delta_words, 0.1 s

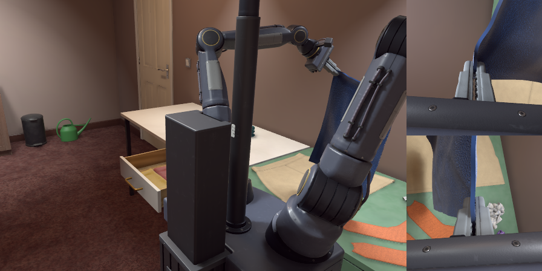R 623 230 1011, 10 74 66, 77 -48 41, 3. L 508 160 1206, 80 58 15, -49 77 -40, 3. Base. Camera 1491, 1 33 94, 100 -2 0

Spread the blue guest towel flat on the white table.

R right 3 up 10 near 3 tipnear 2 cw 3 tipright 7 close 3 L left 2 near 1 tipnear 1 cw 2 close 2 B500500500
